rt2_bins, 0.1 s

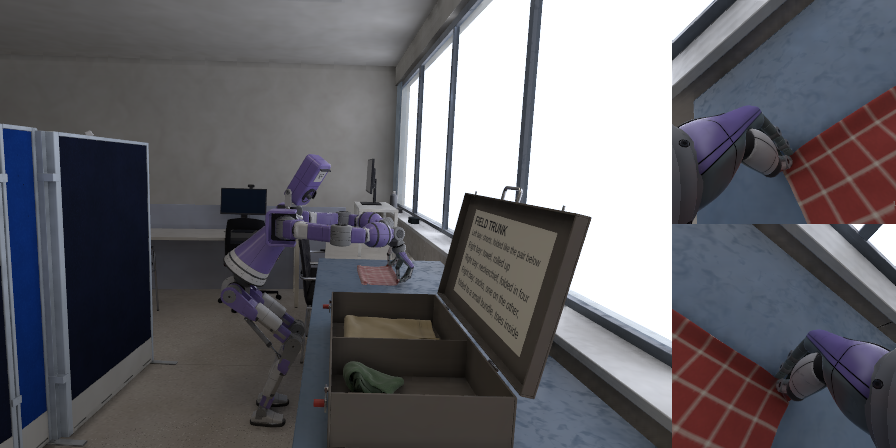R 641 -218 26, -33 0 -94, 94 1 -33, 0, tips 15 43 123, 21 55 126, 4 54 124, -13 50 122. L 641 126 25, -34 0 -94, -94 0 34, 0, tips 15 -42 123, 22 -54 126, 4 -53 124, -13 -49 122. Base. Camera 307 -2293 543, 1 99 -12, 100 -1 3

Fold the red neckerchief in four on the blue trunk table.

0 130 128 128 128 127 128 255 128 127 128 128 128 128 128 128 128 128 128 128 130 128 128 128 127 128 254 128 128 128 128 128 128 128 128 128 128 128 128 128 128 128
